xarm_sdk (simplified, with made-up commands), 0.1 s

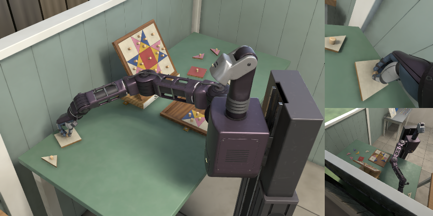R 680 -258 29, 0 0 -100, 97 -24 0, 9, tips 13 29 105, 20 49 106, 5 51 105, -8 34 56, -18 33 50. Base. Camera 254 776 1011, 2 -78 -63, -100 -3 1
arm.set_servo_cartesian([680.4, -257.7, 29.0, -179.9, 0.2, 76.0])
arm.set_gripper_position(92)
arm.move_thumb(12.7, 28.6, 104.9)
arm.move_index(19.9, 48.9, 106.1)
arm.move_middle(5.3, 50.9, 105.3)
arm.move_ring(-7.9, 33.6, 55.8)
arm.move_little(-17.8, 32.9, 49.9)
base.move(0.0, 0.0, 0.0)

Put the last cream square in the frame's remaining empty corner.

arm.set_servo_cartesian([680.3, -257.5, 25.1, -179.9, 0.2, 76.0])
arm.set_gripper_position(0)
arm.move_thumb(12.6, 31.8, 104.8)
arm.move_index(19.9, 41.9, 105.1)
arm.move_middle(5.3, 45.9, 105.3)
arm.move_ring(-8.0, 34.2, 55.4)
arm.move_little(-17.7, 33.0, 49.9)
